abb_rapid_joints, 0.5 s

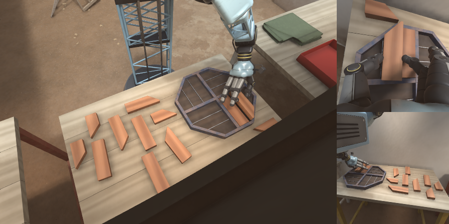R joints -6 88 43 110 41 -73 31, 589 368 865, 62 -3 -78, 24 -94 22, 49, tips 0 -37 175, 30 100 175, 0 34 178, -30 100 175. Torso joints 787. Base. Camera 983 -105 1586, -47 12 -88, 22 97 1
MoveAbsJ [-6.5,87.6,42.8,110.0,40.6,-72.7,31.4], vmax, fine, tool0;
g_MoveTo 48.6;
Set_thumb [0.0,-37.4,175.3];
Set_index [30.3,99.6,174.8];
Set_middle [0.0,34.5,177.6];
Set_ring [-30.3,99.7,174.8];
Set_torso [786.8];
Set_base [0.0,0.0,0.0];

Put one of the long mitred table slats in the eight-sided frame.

MoveAbsJ [-7.0,88.8,42.2,108.7,39.8,-72.5,31.7], vmax, fine, tool0;
g_MoveTo 34.0;
Set_thumb [0.0,-10.2,167.5];
Set_index [30.3,99.4,175.0];
Set_middle [0.0,-4.6,162.7];
Set_ring [-30.3,99.4,174.9];
Set_base [0.1,0.0,0.0];
